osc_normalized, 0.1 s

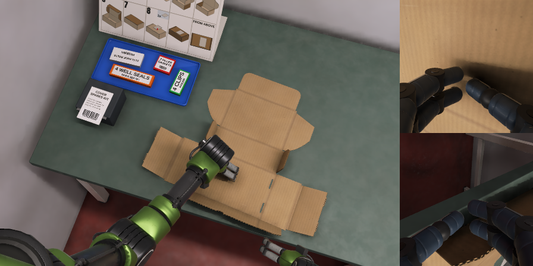R 346 -154 894, 30 62 -73, -13 78 61, 4, tips 0 -11 146, 12 10 147, -12 10 147. L 523 21 871, 5 -46 -89, 13 88 -45, 2, tips 0 8 144, 12 -11 147, -12 -11 146. Base. Camera 140 -10 2218, 34 11 -94, 30 -95 0

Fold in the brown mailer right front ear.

[0.000, 0.000, 0.000, 0.000, 0.000, 0.000, 0.94, 0.000, 0.000, 0.000, 0.000, 0.000, 0.000, 0.000, 0.000, 0.000, 0.000, 0.000, 0.000, 0.000, 0.000, 0.000, 0.67, 0.000, 0.006, 0.000, 0.000, 0.000, 0.000, 0.000, 0.000, 0.000, 0.000, 0.000, 0.000]
